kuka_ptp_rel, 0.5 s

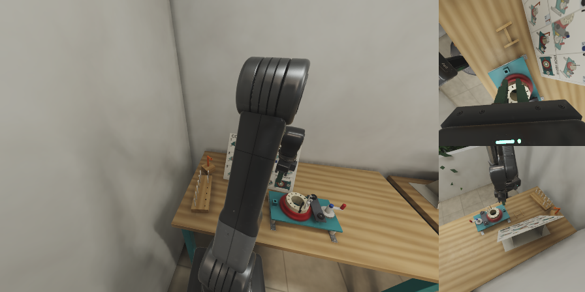R joints 22 26 95 0 59 -86, 429 -222 1040, 0 0 -100, 90 -45 0, 16. Torso joints 502. Base. Camera -81 8 1562, 82 8 -57, 10 -100 0

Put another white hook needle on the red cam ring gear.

PTP_REL {A1 -15.95, A2 0.84, A3 3.80, A4 -0.08, A5 -4.79, A6 37.60}
